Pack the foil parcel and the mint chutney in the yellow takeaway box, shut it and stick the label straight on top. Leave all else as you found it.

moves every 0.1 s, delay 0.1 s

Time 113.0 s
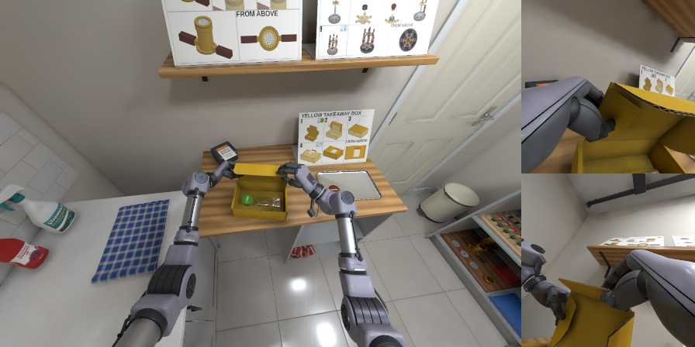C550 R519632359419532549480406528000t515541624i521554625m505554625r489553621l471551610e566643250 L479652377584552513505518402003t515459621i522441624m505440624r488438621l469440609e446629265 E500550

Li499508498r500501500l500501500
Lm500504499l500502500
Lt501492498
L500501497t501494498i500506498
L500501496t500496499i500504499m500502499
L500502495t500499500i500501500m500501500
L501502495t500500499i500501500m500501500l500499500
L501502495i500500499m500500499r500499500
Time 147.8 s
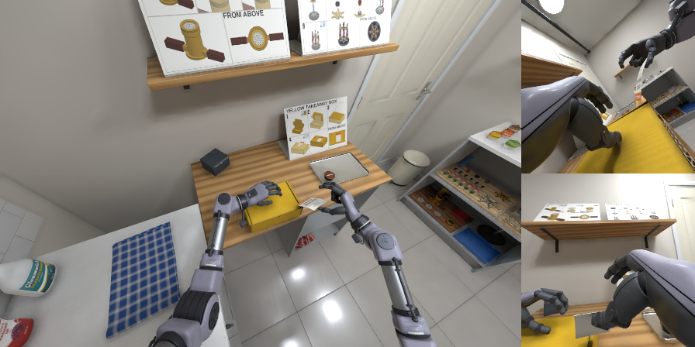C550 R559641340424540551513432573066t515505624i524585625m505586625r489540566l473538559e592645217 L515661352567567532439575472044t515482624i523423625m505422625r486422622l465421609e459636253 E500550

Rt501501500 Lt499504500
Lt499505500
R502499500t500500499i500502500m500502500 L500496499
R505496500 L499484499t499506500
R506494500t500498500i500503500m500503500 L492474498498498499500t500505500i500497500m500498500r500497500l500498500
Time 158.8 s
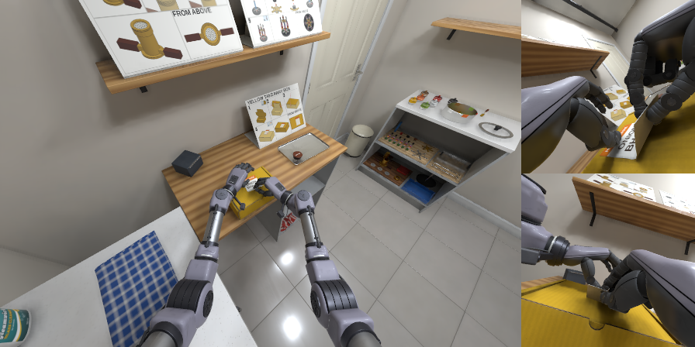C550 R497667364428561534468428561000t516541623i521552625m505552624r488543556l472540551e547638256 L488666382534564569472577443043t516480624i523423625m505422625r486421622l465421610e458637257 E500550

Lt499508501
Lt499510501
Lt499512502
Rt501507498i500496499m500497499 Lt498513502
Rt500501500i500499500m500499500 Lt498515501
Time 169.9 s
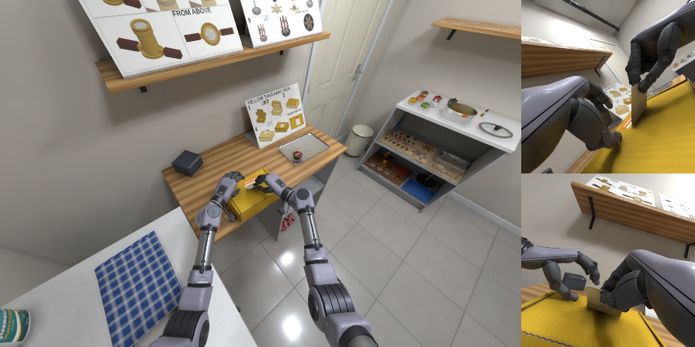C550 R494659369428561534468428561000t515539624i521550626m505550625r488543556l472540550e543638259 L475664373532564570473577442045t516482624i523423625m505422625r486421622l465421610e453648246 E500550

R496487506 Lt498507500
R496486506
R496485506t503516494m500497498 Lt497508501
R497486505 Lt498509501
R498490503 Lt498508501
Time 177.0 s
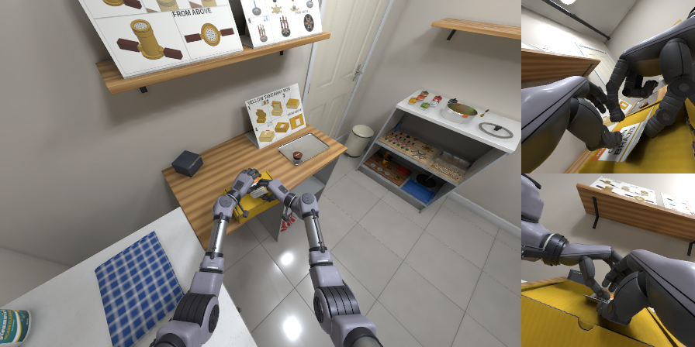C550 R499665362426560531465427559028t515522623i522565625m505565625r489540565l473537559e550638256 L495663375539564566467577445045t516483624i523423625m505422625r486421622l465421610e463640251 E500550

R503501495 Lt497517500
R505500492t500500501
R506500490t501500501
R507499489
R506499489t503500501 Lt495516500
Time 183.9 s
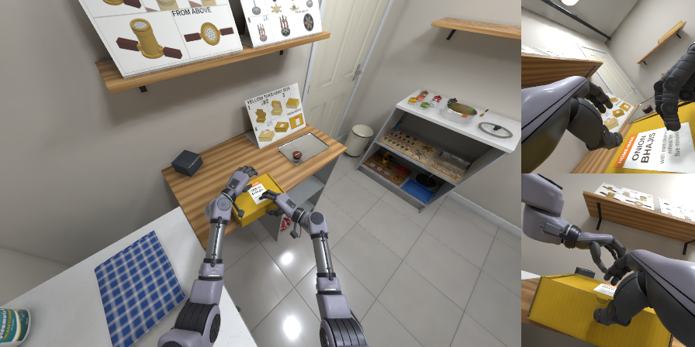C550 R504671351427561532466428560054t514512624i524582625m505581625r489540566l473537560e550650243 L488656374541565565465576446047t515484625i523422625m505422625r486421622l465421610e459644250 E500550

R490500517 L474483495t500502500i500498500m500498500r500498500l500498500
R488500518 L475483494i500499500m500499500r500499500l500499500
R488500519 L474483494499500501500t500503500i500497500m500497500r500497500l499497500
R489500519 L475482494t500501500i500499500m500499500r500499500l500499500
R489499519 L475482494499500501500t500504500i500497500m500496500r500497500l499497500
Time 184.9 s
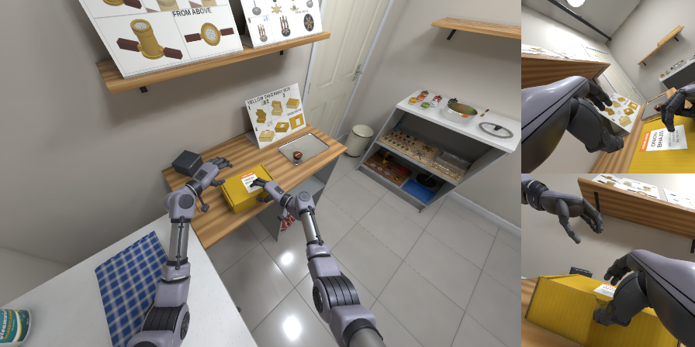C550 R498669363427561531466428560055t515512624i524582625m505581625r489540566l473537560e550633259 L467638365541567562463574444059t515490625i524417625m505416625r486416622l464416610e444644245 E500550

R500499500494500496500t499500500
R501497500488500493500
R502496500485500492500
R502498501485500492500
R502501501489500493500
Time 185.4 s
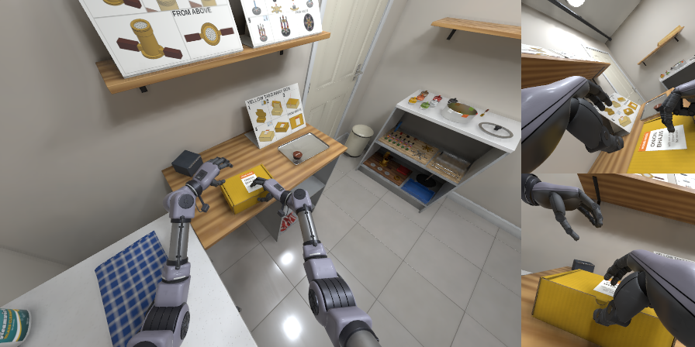C550 R497672362432570522460440570055t515512624i524582625m505581625r489540566l473537560e545636257 L466641365541567562463574444059t515490625i524417625m505416625r486416622l464416610e443647245 E500550

R501505501493500495500
R500509500
R500509501499500499500
R500506501
hold
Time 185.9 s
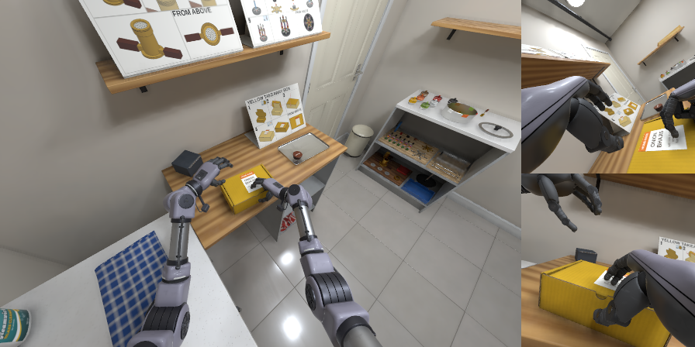C550 R498674362437577513456452576056t515512624i524582625m505582625r489540566l473537560e544633260 L466641365541567562463574444059t515490625i524417625m505416625r486416622l464416610e443647245 E500550

Rm500500501
hold
hold
R501495498 L495498497t500501500i500498500m500499500r500498500l500499500
R503485497t500499500i500501500m500501501 L491496495t500502500i500497500m500498500r500497500l499497500
R508476498 L487496493t500503500i500497500m500497500r500497500
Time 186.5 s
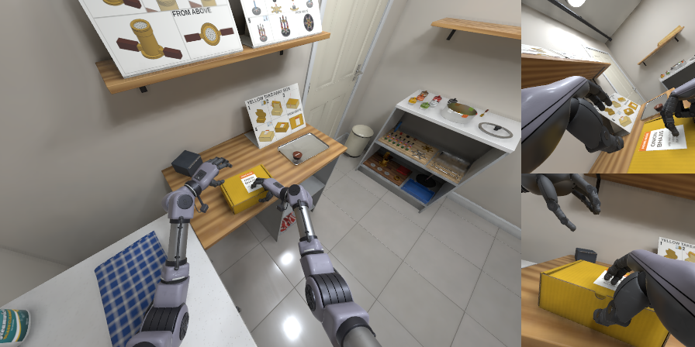C550 R496672366438577513456452576056t515511624i524582625m505582626r489540566l473537560e541633264 L462640368541567562463574444060t515491625i524416625m505415625r486415622l464415610e440646249 E500550

R518476498i500502500 L485495493i500498500r500498500
R530476497t500496500i500504500m500504499 L483494491t500504500i500497500m500497500r500497500l500498499
R538478497t500498500i500501500m500501499 L482494489m500497500r500497500
R542479497t500496500i500503500m500504500 L482494489t500504500i500496500m500496500r500496500l499496499
R542479497t500499500i500501500m500501500 L481494490
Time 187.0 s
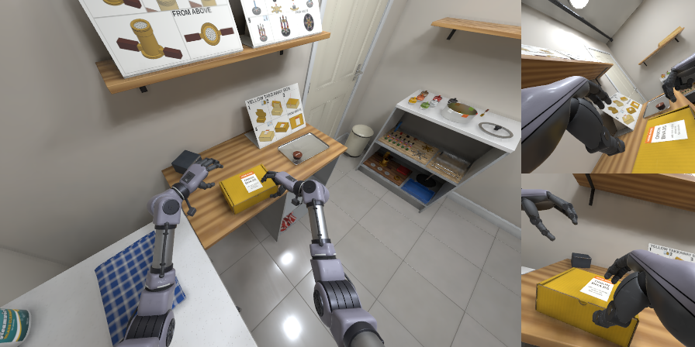C550 R512660360438577513456452576062t515509624i524585625m505585625r489540566l473537560e549638256 L456638359541567562463574444069t515495625i524411626m505411625r485411622l463411609e434648241 E500550

R542479497500500500500t500495500i500505500m500504500 L480494490t501504500i500496500m500496500r500496500l499497499
R541479497t500498500i500501500m500501500 L481494489
R541479497t500496500i500504500m500504500 L482493489t500505500i500496500m500495500r500495500l499497499
R539480498t500494500i501506500m500506500 L483495490i500497500m500497500
R524488499t500493500i501507500m500507500 L489497495
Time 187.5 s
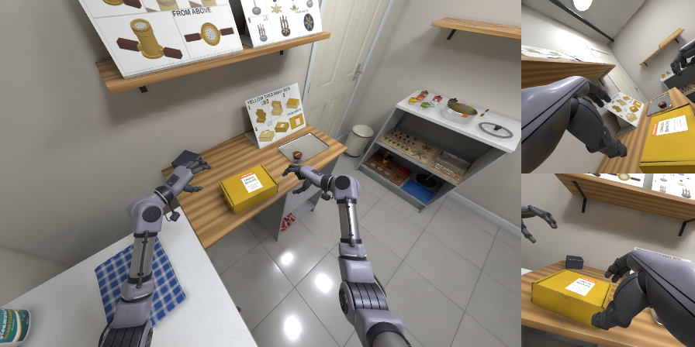C550 R535648358438578513456452576071t514504624i524590625m505590625r489540566l473537560e566638256 L445634353541567562463574444081t515502625i525406626m505405625r485405622l462406607e421648236 E500550

R509495500m500505500 Li500499500
Ri500502500 L499500500
hold
hold
hold
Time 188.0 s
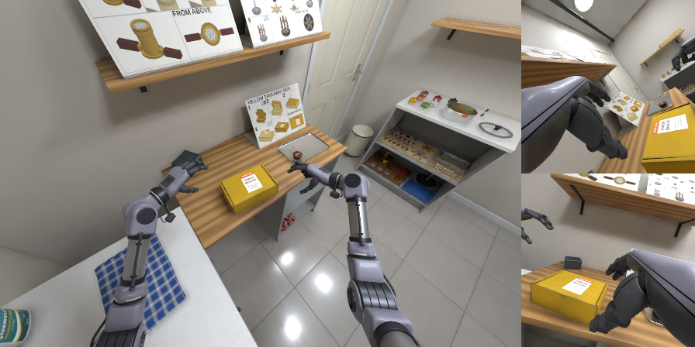C550 R539646358438577513456452576083t514498624i525596625m505596625r489540566l473537560e571637256 L443634352541567562463574444084t515503625i525404626m505404625r485404622l462405607e418648235 E500550

hold
hold
hold
hold
hold
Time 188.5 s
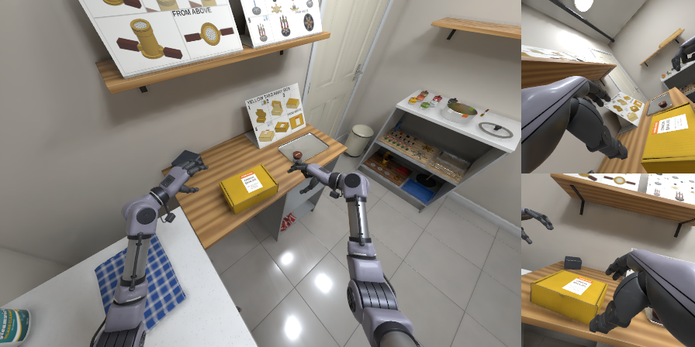C550 R539646358438577513456452576083t514498624i525596625m505596625r489540566l473537560e571637256 L443634352541567562463574444084t515503625i525404626m505404625r485404622l462405607e418648235 E500550

done
